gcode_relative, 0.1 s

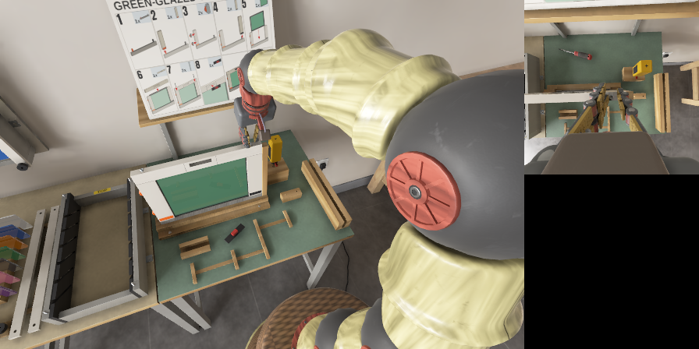R 581 18 343, 34 -1 -94, 1 -100 1, 22. Base. Head -19 52. Camera 46 167 871, 59 -20 -78, -32 -95 0

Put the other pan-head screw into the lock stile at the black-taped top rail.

G91 G1 X-0.9 Y0.1 Z4.2 A0.0 B0.0 C0.0 S22.0
